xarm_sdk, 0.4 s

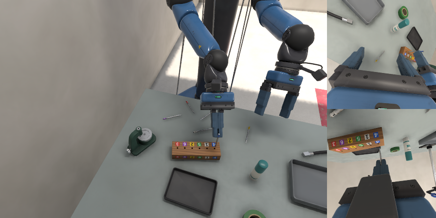R 595 182 99, 76 31 -57, -38 93 0, 3. L 462 320 114, 61 3 -79, 51 -77 37, 94. Camera 946 198 610, -56 -31 -76, -42 91 -6
right.set_servo_cartesian([594.8, 182.5, 99.5, 179.5, 55.5, -158.2])
right.set_gripper_position(30)
left.set_servo_cartesian([462.5, 319.6, 114.5, 154.9, -29.4, 46.4])
left.set_gripper_position(850)

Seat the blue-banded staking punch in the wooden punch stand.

right.set_servo_cartesian([595.2, 181.4, 94.5, 179.4, 55.4, -158.4])
right.set_gripper_position(0)
left.set_servo_cartesian([462.5, 319.5, 114.5, 154.9, -29.3, 46.4])
